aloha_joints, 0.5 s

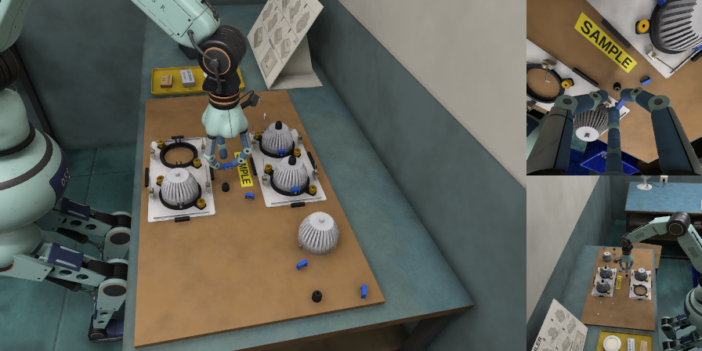R joints 22 24 97 5 50 57, 453 -188 94, 0 0 -100, 14 -99 0, 23, tips 0 -19 146, 17 9 146, -17 9 147. Torso joints 206. Base. Camera 377 -807 637, 19 70 -69, 98 -22 4
[0.383, 0.416, 1.694, 0.086, 0.870, 0.993, 0.16, 0.000, -0.019, 0.146, 0.017, 0.009, 0.146, -0.017, 0.009, 0.147, 0.206, 0.000, 0.000, 0.000]

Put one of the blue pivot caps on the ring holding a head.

[0.372, 0.221, 2.115, 0.106, 0.649, 1.136, 0.14, 0.000, -0.019, 0.146, 0.015, 0.009, 0.146, -0.015, 0.009, 0.146, 0.206, 0.000, 0.000, 0.000]
